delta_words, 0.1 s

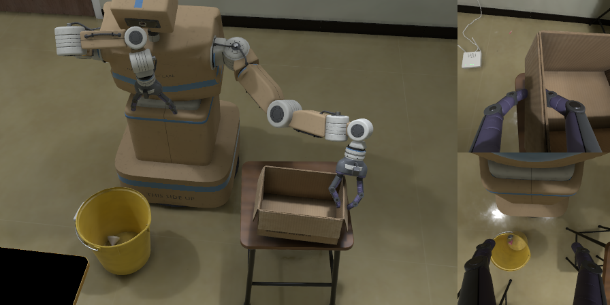R -299 1242 1348, 2 99 12, 99 0 -14, 126, tips 0 -74 146, 0 74 147. L 313 1311 975, -19 80 -57, -98 -13 14, 14, tips 0 15 146, 0 -16 146. Camera 1872, -2 74 68, 100 3 0

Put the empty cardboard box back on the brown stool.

R right 0 L right 5 down 12 tipaway 0 close 14t500478489i500537477
